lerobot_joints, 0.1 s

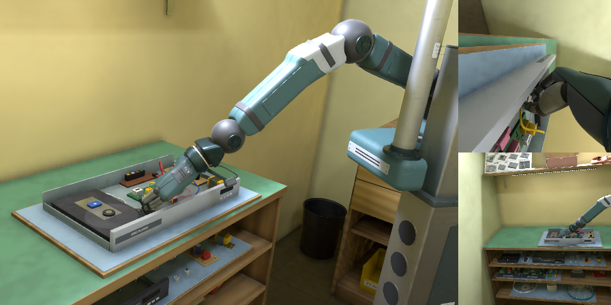R joints -96 60 74 -7 -57, 6 759 29, 46 48 -74, -74 67 -2, 2, tips 15 33 125, 16 57 126, 7 43 73. Torso joints 618. Base. Camera -882 891 490, 89 -31 -33, -29 -95 10
{"j1.pos": -95.6, "j2.pos": 60.3, "j3.pos": 73.9, "j4.pos": -7.0, "j5.pos": -56.8, "grip.pos": 2, "thumb_x.pos": 15.2, "thumb_y.pos": 33.1, "thumb_z.pos": 124.6, "index_x.pos": 16.2, "index_y.pos": 57.1, "index_z.pos": 125.5, "middle_x.pos": 6.6, "middle_y.pos": 43.2, "middle_z.pos": 72.8, "t1.pos": 617.8, "forward.pos": 0.0, "left.pos": 0.0, "turn_left.pos": 0.0}

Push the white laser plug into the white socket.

{"j1.pos": -95.4, "j2.pos": 58.9, "j3.pos": 73.9, "j4.pos": -5.3, "j5.pos": -56.0, "grip.pos": 0, "thumb_x.pos": 15.6, "thumb_y.pos": 42.3, "thumb_z.pos": 122.2, "index_x.pos": 16.7, "index_y.pos": 49.0, "index_z.pos": 123.2, "middle_x.pos": 6.6, "middle_y.pos": 43.2, "middle_z.pos": 69.9, "t1.pos": 617.8, "forward.pos": 0.0, "left.pos": 0.0, "turn_left.pos": 0.0}
